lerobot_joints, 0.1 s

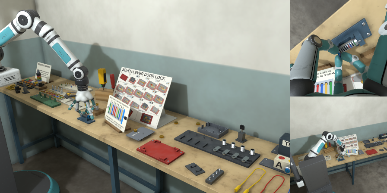R joints 69 50 93 0 36 -59, 261 -533 58, 0 0 -100, 99 -17 0, 10, tips 0 -13 133, 112 -37 129, 8 11 133, -8 11 133, -113 -36 129. Torso joints 748. Base. Camera -876 -1740 750, 77 53 -35, 55 -83 -5
{"j1.pos": 69.2, "j2.pos": 50.1, "j3.pos": 93.3, "j4.pos": -0.4, "j5.pos": 36.4, "j6.pos": -59.0, "grip.pos": 7, "thumb_x.pos": 0.0, "thumb_y.pos": -12.9, "thumb_z.pos": 132.6, "index_x.pos": 112.2, "index_y.pos": -36.7, "index_z.pos": 129.4, "middle_x.pos": 7.5, "middle_y.pos": 10.8, "middle_z.pos": 132.5, "ring_x.pos": -7.9, "ring_y.pos": 10.8, "ring_z.pos": 132.6, "little_x.pos": -113.0, "little_y.pos": -36.4, "little_z.pos": 129.1, "t1.pos": 748.3, "forward.pos": 0.0, "left.pos": 0.0, "turn_left.pos": 0.0}

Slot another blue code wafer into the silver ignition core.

{"j1.pos": 69.2, "j2.pos": 50.5, "j3.pos": 93.2, "j4.pos": -0.4, "j5.pos": 36.1, "j6.pos": -59.0, "grip.pos": 6, "thumb_x.pos": 0.0, "thumb_y.pos": -12.9, "thumb_z.pos": 132.7, "index_x.pos": 112.5, "index_y.pos": -36.9, "index_z.pos": 129.1, "middle_x.pos": 6.4, "middle_y.pos": 10.6, "middle_z.pos": 132.6, "ring_x.pos": -6.9, "ring_y.pos": 10.7, "ring_z.pos": 132.2, "little_x.pos": -113.2, "little_y.pos": -36.4, "little_z.pos": 129.2, "t1.pos": 748.3, "forward.pos": 0.0, "left.pos": 0.0, "turn_left.pos": 0.0}
